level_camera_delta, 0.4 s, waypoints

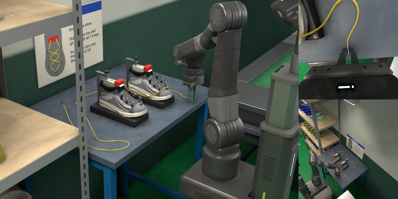R 213 846 1779, 0 100 0, 57 0 82, 14. Base. Camera 859, 1 44 90, 100 -3 0

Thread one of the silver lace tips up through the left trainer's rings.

R494500505 B500500500
